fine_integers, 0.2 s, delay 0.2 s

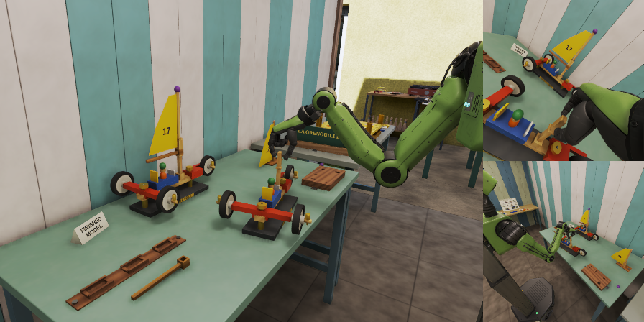R 562 -196 201, 9 -3 -100, 99 -12 9, 13, tips 16 27 124, 16 67 125, 6 43 72, -10 41 64. Base. Camera 397 787 493, 27 -91 -31, -95 -30 3
56191,-19643,20128,22921,20332,701,1338,1581,2670,12391,1586,6714,12525,612,4300,7214,-1013,4063,6361,0,0,0

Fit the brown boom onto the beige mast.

56194,-19661,20825,22920,20329,700,2601,1545,1524,12393,1532,7825,12524,608,4355,7352,-1018,4050,6547,-7,0,3
